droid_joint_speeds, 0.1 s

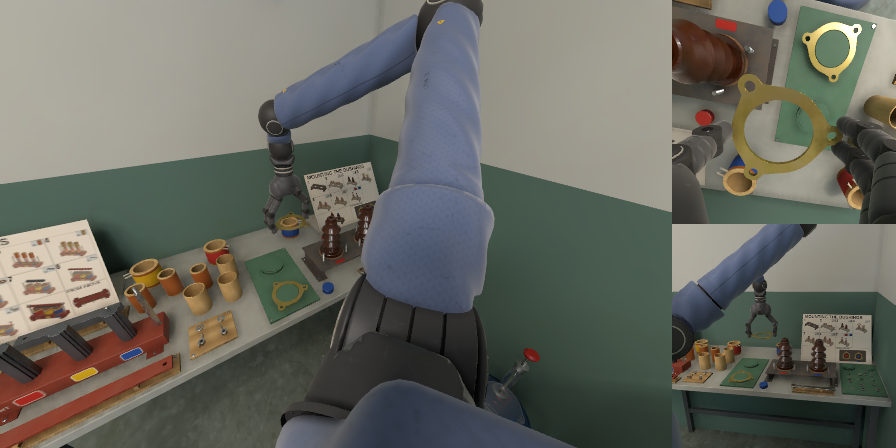R joints 1 127 -16 115 -59 27 55, 514 -681 211, 1 1 -100, 47 88 1, 116, tips 0 -70 177, 15 70 178, -15 69 179. Torso joints 613. Base. Head -68 32. Camera 87 -92 641, 32 -78 -53, -93 -38 0

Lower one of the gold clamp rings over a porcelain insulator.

[0.39, 0.22, -0.31, -0.04, -0.09, 0.27, -0.62, 0.34, 0.000, 0.000, 0.000, 0.000, 0.000, 0.000, 0.000, 0.000, 0.000, 0.002, 0.000, 0.000, 0.00, 0.00, 0.00]
